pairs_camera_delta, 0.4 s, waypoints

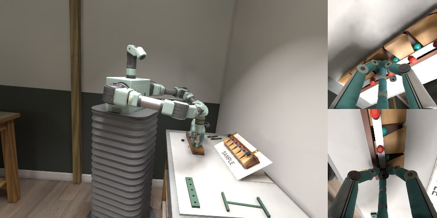R 221 245 1221, -10 98 19, 80 19 -57, 18, tips 0 -15 146, 16 9 146, -14 10 146. L 248 220 1398, -8 98 20, -10 20 -98, 0, tips 0 6 146, 4 -3 146, -6 -2 146. Base. Camera 547, 9 -97 -21

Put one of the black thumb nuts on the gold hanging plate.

R: position x=+3 y=+1 z=+1 rotation rx=-5.3 ry=+58.9 rz=+12.7 grip=-15 thumb thumb_x=+2 thumb_y=+16 thumb_z=-8 index index_x=-24 index_y=-13 index_z=-15 middle middle_x=+21 middle_y=-11 middle_z=-13 | L: position x=-2 y=+9 z=+3 rotation rx=+0.1 ry=-0.1 rz=+0.5 grip=+43 thumb thumb_x=+0 thumb_y=-27 thumb_z=-20 index index_x=-34 index_y=+20 index_z=-33 middle middle_x=+34 middle_y=+19 middle_z=-32 | base forward=+0 left=+0 turn_left=+0.0
